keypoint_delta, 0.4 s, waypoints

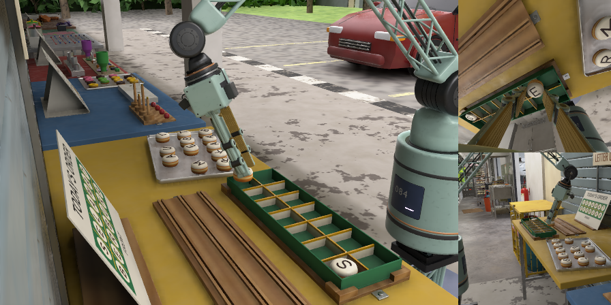R 33 430 1031, 40 91 -9, 24 -1 97, 48. Camera 532, 0 36 93, 100 1 0

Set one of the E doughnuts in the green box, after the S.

R575501370497497496502499486
